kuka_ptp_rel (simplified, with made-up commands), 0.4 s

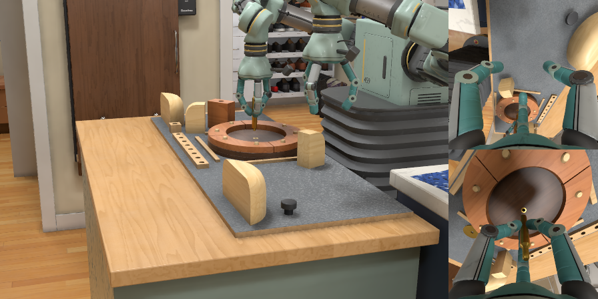R joints 112 13 -103 98 -99 96 -151, 456 -1 109, 0 -1 -100, 93 37 0, 8, tips 0 -11 146, 12 7 146, -10 6 146. L joints 118 62 -92 105 -125 139 33, 423 363 202, 0 0 -100, 76 65 0, 75, tips 0 46 147, 39 -23 146, -39 -23 146. Torso joints 279. Base. Camera 975 1565 479, -26 -93 -28, -96 27 0

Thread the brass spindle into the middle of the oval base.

R: PTP_REL {A1 -0.70, A2 -0.29, A3 -0.25, A4 0.16, A5 -0.14, A6 -0.47, A7 0.21}
R: GRIP(0.0)
R: SET_thumb({thumb_x 0.0, thumb_y -1.1, thumb_z 0.4})
R: SET_index({index_x 0.2, index_y -1.3, index_z -0.5})
R: SET_middle({middle_x 0.7, middle_y 1.4, middle_z 0.3})
